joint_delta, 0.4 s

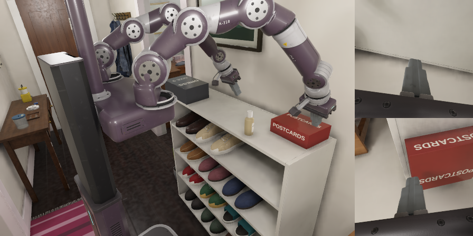R joints 41 49 19 73 48 27 -73, 540 -500 114, 46 6 -89, 12 99 13, 0. L joints -28 59 2 78 -4 12 19, 605 -101 117, 42 -20 -88, 24 97 -11, 0. Torso joints 934. Camera -269 -778 527, 53 73 -44, 78 -62 -9

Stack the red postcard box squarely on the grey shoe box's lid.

R518571477417514525492500 L467579484389409500600500
